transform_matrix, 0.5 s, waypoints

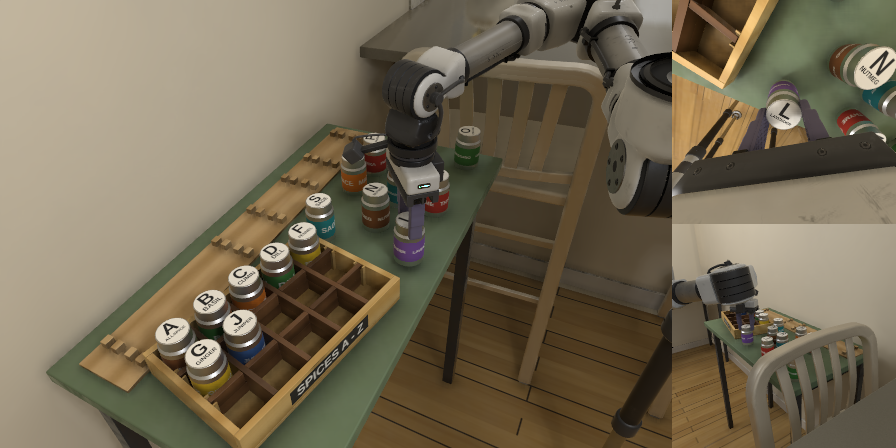R 546 -3 85, 0 -2 -100, 67 -74 1, 43. Base. Camera 297 578 585, 44 -65 -62, -86 -51 -7
matrix: 0.744 0.669 0.003 0.546 0.669 -0.743 -0.015 -0.003 -0.008 0.014 -1.000 0.085; gripper: 0.043
base: 0.000 0.000 0.000

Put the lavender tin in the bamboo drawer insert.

matrix: 0.756 0.655 0.006 0.557 0.655 -0.756 -0.014 0.026 -0.005 0.015 -1.000 0.177; gripper: 0.034
